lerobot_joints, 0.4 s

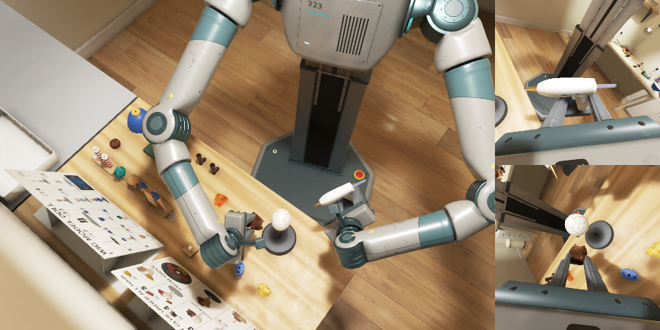R joints 61 18 -79 67 -85 102 -50, 526 -98 149, -61 8 -79, 78 17 -60, 32. L joints 61 33 -90 92 -63 96 -68, 368 143 193, -82 -14 -55, -50 64 59, 47. Torso joints 869. Base. Camera 978 92 1423, -44 -18 -88, -32 95 -3
{"right_j1.pos": 60.8, "right_j2.pos": 18.3, "right_j3.pos": -79.0, "right_j4.pos": 66.7, "right_j5.pos": -84.9, "right_j6.pos": 102.4, "right_j7.pos": -49.6, "right_grip.pos": 25, "left_j1.pos": 60.6, "left_j2.pos": 33.4, "left_j3.pos": -90.2, "left_j4.pos": 91.8, "left_j5.pos": -63.1, "left_j6.pos": 96.2, "left_j7.pos": -68.3, "left_grip.pos": 36, "t1.pos": 869.5, "forward.pos": 0.0, "left.pos": 0.0, "turn_left.pos": 0.0}

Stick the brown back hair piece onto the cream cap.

{"right_j1.pos": 64.5, "right_j2.pos": 11.5, "right_j3.pos": -82.5, "right_j4.pos": 58.0, "right_j5.pos": -82.7, "right_j6.pos": 103.7, "right_j7.pos": -83.3, "right_grip.pos": 19, "left_j1.pos": 60.7, "left_j2.pos": 33.5, "left_j3.pos": -90.2, "left_j4.pos": 91.9, "left_j5.pos": -63.0, "left_j6.pos": 96.3, "left_j7.pos": -68.2, "left_grip.pos": 36, "t1.pos": 869.1, "forward.pos": 0.1, "left.pos": 0.0, "turn_left.pos": 0.0}
